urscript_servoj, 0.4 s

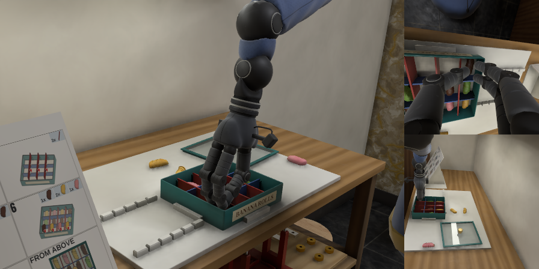R joints 95 30 -113 126 -56 -8 89, 552 9 67, -1 26 -97, -4 96 26, 8, tips 0 -15 177, 15 15 179, -15 14 178. Torso joints 670. Base. Camera -30 718 533, 63 -69 -34, -72 -69 5
servoj([1.6608, 0.5201, -1.9661, 2.1971, -0.9743, -0.1445, 1.5611])
rq_move(242)
set_thumb([0.000, -0.015, 0.177])
set_index([0.015, 0.015, 0.179])
set_middle([-0.015, 0.014, 0.178])
set_torso([0.670])
set_base([0.000, 0.000, 0.0000])

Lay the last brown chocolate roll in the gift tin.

servoj([1.6876, 0.5240, -1.9454, 2.2145, -0.9981, -0.1158, 1.5868])
rq_move(170)
set_thumb([0.000, -0.043, 0.181])
set_index([0.015, 0.026, 0.181])
set_middle([-0.015, 0.031, 0.182])
set_base([0.000, 0.000, -0.0001])
